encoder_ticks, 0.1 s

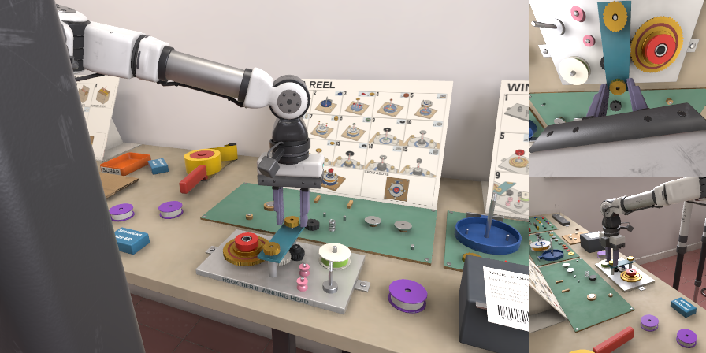R joints -35 101 105 116 86 72 102, 654 -151 69, 0 0 -100, 1 100 0, 33. Torso joints 647. Base. Camera 44 -266 411, 89 24 -38, 24 -97 -5
1646,3196,3239,3364,3030,2869,3208,33,647,0,0,2048

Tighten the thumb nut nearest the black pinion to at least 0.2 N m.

1647,3203,3245,3362,3019,2859,2856,33,647,0,0,2048
